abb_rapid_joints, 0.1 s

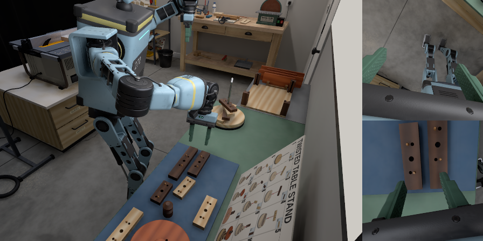R joints 101 57 -103 110 78 -90 156, 418 -345 101, -5 -25 -97, -98 20 0, 54. L joints 122 57 -76 129 -63 106 -103, 305 238 352, 1 0 -100, 0 -100 0, 110. Torso joints 497. Base. Camera 422 -1058 687, -9 82 -57, 99 13 3
T_ROB_R: MoveAbsJ [100.7,56.8,-103.0,109.7,77.7,-90.3,156.1], vmax, fine, tool0;
T_ROB_R: g_MoveTo 54.1;
T_ROB_L: MoveAbsJ [121.8,57.3,-76.3,129.3,-62.6,105.6,-102.9], vmax, fine, tool0;
T_ROB_L: g_MoveTo 110.0;
Set_torso [497.2];
Set_base [0.0,0.0,0.0];

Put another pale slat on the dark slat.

T_ROB_R: MoveAbsJ [100.5,62.8,-103.8,107.5,77.3,-89.2,154.1], vmax, fine, tool0;
Set_base [-0.1,-0.1,0.0];
